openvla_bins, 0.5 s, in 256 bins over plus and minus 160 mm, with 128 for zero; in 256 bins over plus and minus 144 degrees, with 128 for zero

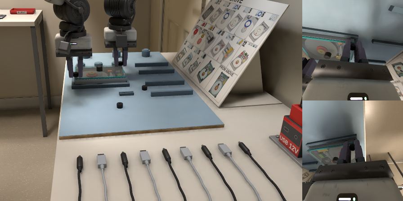R -213 -82 895, -3 92 40, -98 5 -19, 14. L -98 -125 1007, -3 92 40, 98 -5 18, 14. Base. Camera 347, 3 -92 -40

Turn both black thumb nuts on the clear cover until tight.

129 128 128 128 128 128 80 128 128 128 128 128 128 80 128 128 128
